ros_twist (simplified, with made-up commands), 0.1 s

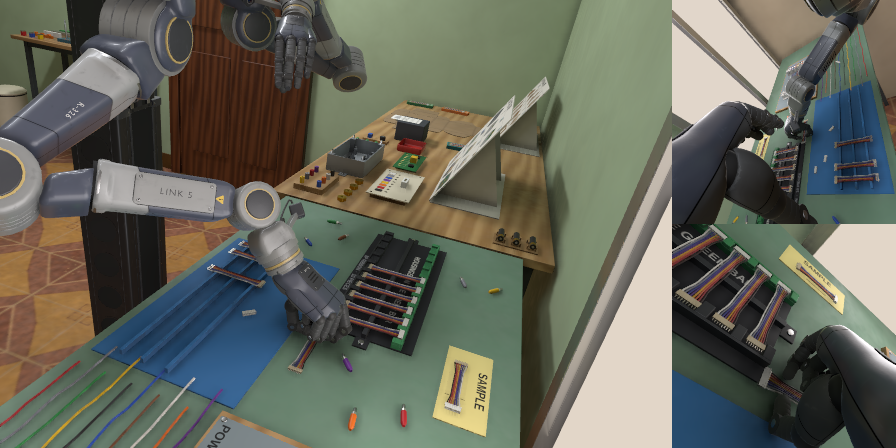R 394 -297 -4, 1 0 -100, 98 -17 1, 9, tips 15 30 107, 18 62 108, 7 45 63, -10 43 56, -22 41 51. L 223 20 319, 6 -25 -97, -23 94 -26, 96, tips 15 12 123, 21 -106 124, 4 -106 125, -13 -107 122, -28 -104 102. Base. Camera 474 -884 490, -11 89 -44, 98 18 12

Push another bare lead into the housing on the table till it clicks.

right_twist: {linear: {x: -0.006, y: 0.016, z: -0.001}, angular: {x: 0.07, y: -0.04, z: 0.26}}
right_gripper: {position: 0.009}
right_thumb: {thumb_x: 0.000, thumb_y: 0.000, thumb_z: 0.000}
right_index: {index_x: 0.000, index_y: 0.000, index_z: 0.000}
right_middle: {middle_x: 0.000, middle_y: 0.000, middle_z: 0.000}
right_ring: {ring_x: 0.000, ring_y: 0.000, ring_z: 0.000}
right_little: {little_x: 0.000, little_y: 0.000, little_z: 0.000}
left_twist: {linear: {x: 0.000, y: 0.000, z: 0.000}, angular: {x: 0.00, y: 0.00, z: 0.00}}
left_gripper: {position: 0.096}
left_thumb: {thumb_x: 0.000, thumb_y: 0.000, thumb_z: 0.000}
left_index: {index_x: 0.000, index_y: 0.000, index_z: 0.000}
left_middle: {middle_x: 0.000, middle_y: 0.000, middle_z: 0.000}
left_ring: {ring_x: 0.000, ring_y: 0.000, ring_z: 0.000}
left_little: {little_x: 0.000, little_y: 0.000, little_z: 0.000}
cmd_vel: {linear: {x: 0.000, y: 0.000}, angular: {z: 0.00}}
